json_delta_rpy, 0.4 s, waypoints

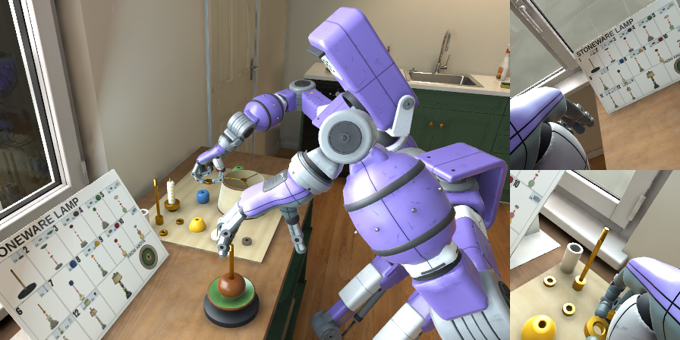R 442 -391 143, 6 16 -99, 94 -35 0, 12, tips 18 28 107, 18 64 108, 6 45 65, -10 42 58. L 493 230 362, 0 0 -100, -91 42 0, 96, tips 15 12 123, 21 -106 124, 4 -106 125, -13 -107 122. Base. Camera 675 669 722, -31 -84 -44, -94 34 3

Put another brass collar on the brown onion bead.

{"right": {"position": {"x": 18.5, "y": 123.3, "z": 18.3}, "rotation": {"roll": 0.3, "pitch": 0.1, "yaw": 24.8}, "grip": 0.00, "thumb": {"thumb_x": 0.3, "thumb_y": 2.6, "thumb_z": -1.8}, "index": {"index_x": 0.0, "index_y": -5.3, "index_z": -1.7}, "middle": {"middle_x": 0.0, "middle_y": 0.1, "middle_z": 0.0}, "ring": {"ring_x": 0.0, "ring_y": -0.4, "ring_z": 0.3}}, "left": {"position": {"x": -0.1, "y": 0.0, "z": -0.2}}}
